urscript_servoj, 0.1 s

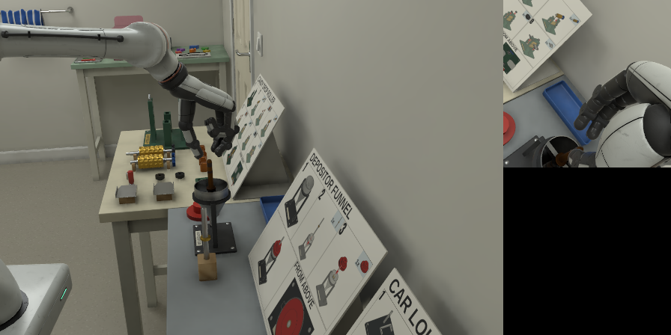R joints -21 -9 106 -7 54 -25, 533 227 239, 0 1 -100, 88 48 0, 25, tips 22 43 176, 34 91 178, 9 89 178, -14 57 93, -30 55 85. Torso joints 384. Base. Camera 607 -901 675, 2 92 -40, 100 -3 -2
servoj([-0.3648, -0.1626, 1.8518, -0.1240, 0.9496, -0.4433])
rq_move(208)
set_thumb([0.022, 0.043, 0.176])
set_index([0.034, 0.091, 0.178])
set_middle([0.009, 0.089, 0.178])
set_ring([-0.014, 0.057, 0.093])
set_little([-0.030, 0.055, 0.085])
set_torso([0.384])
set_base([0.000, 0.000, 0.0000])

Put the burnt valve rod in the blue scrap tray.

servoj([-0.3475, -0.1646, 1.9033, -0.1182, 0.8974, -0.4198])
rq_move(207)
set_thumb([0.022, 0.042, 0.176])
set_index([0.033, 0.091, 0.178])
set_middle([0.009, 0.088, 0.178])
set_ring([-0.014, 0.057, 0.094])
set_little([-0.030, 0.055, 0.086])
set_base([0.000, 0.000, -0.0002])
